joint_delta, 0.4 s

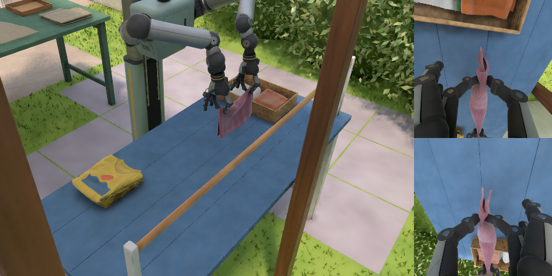R joints 125 38 -126 101 -64 19 -29, 585 -230 970, 16 7 -99, -99 1 -16, 4, tips 0 -14 144, 23 77 145, 0 8 145, -23 78 145. L joints 119 7 -117 86 -63 22 -8, 585 -10 967, 14 -7 -99, 99 1 14, 5, tips 0 13 144, 23 -78 145, 0 -10 146, -23 -85 142. Torso joints 665. Base. Camera 1363 -1428 1908, -46 65 -61, 80 60 3

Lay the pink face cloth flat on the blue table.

R455526522539492449513496t500506498i500500500m500492497r500500500 L470514501549513456531495t500494498i500500500m500510495r500500500 T498 B500500500
